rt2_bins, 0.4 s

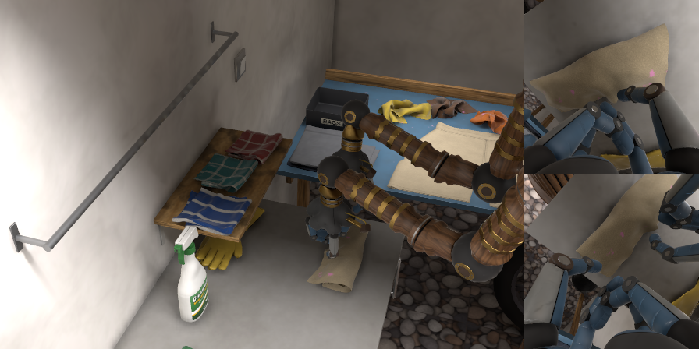R 545 -294 989, 0 27 -96, 100 0 0, 53, tips 0 -37 175, -25 0 113, 0 35 179, 16 0 150. L 551 -139 962, 2 -11 -99, -41 91 -11, 38, tips 0 28 176, -25 0 113, 0 -30 179, 16 0 150. Base. Camera 279 1205 2206, 27 -76 -59, -95 -32 -1

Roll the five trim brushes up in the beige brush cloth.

0 128 128 128 128 128 128 186 128 128 128 128 128 128 128 128 128 128 128 128 127 128 111 136 129 120 205 128 128 128 128 128 128 128 128 128 128 128 128 128 128 128
